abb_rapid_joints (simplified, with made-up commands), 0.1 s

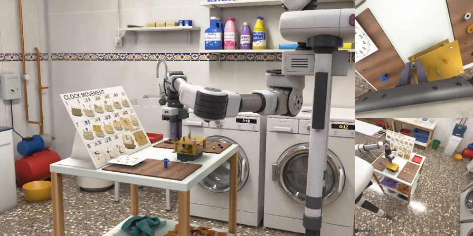R joints -67 92 80 123 83 97 139, 640 39 82, 0 0 -100, -27 -96 0, 15. Torso joints 624. Base. Camera 53 1456 403, 37 -91 -16, -93 -38 0
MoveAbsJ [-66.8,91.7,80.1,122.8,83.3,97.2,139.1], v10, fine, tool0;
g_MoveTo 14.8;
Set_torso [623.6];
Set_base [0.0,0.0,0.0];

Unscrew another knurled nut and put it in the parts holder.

MoveAbsJ [-67.1,93.5,81.1,123.0,82.3,95.4,107.6], v80, fine, tool0;
g_MoveTo 0.0;
Set_base [0.0,-0.2,0.0];
